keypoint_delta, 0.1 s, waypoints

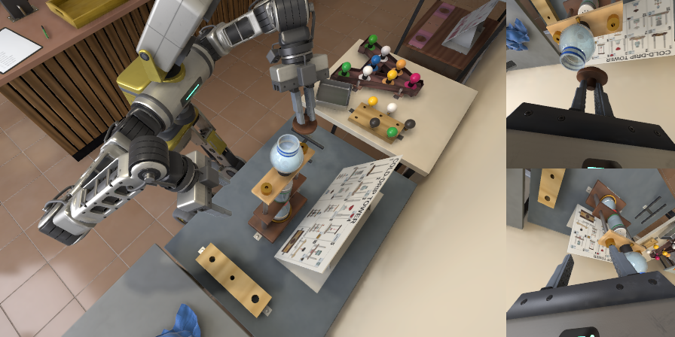R -76 565 246, 50 87 4, -8 0 100, 66. L 108 482 404, 21 82 -53, 93 0 36, 15. Base. Camera 1729, -2 87 49, 100 2 0

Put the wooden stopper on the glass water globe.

R500500501500499498501500498 L474504478483500492511500504 B500500500
